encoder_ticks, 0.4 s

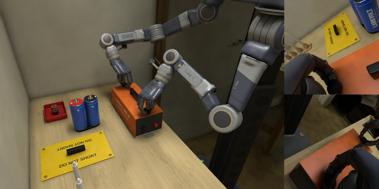R joints 32 63 -71 51 91 -100 -111, 499 -187 126, 0 0 -100, -63 78 0, 23, tips 14 28 124, 23 67 125, 7 66 124, -10 40 63, -21 39 57. L joints 16 24 -70 104 -15 -107 77, 421 58 127, 0 0 -100, -88 -48 0, 22, tips 15 -28 124, 23 -66 125, 5 -65 124, -10 -40 63, -21 -39 56. Torso joints 687. Base. Camera 566 731 611, -15 -84 -51, -99 16 3
2408,2761,1239,2634,3088,907,789,23,14,28,124,23,67,125,7,66,124,-10,40,63,-21,39,57,2235,2323,1249,3233,1882,834,2923,22,15,-28,124,23,-66,125,5,-65,124,-10,-40,63,-21,-39,56,687,0,0,2048

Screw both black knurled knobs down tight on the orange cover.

2604,2632,1255,2892,2975,1126,1260,8,19,55,114,21,53,121,6,53,120,-10,41,58,-21,40,54,2630,2316,1022,3329,2116,1153,2398,7,17,-54,115,22,-53,121,6,-53,120,-10,-40,59,-21,-40,53,687,0,0,2048
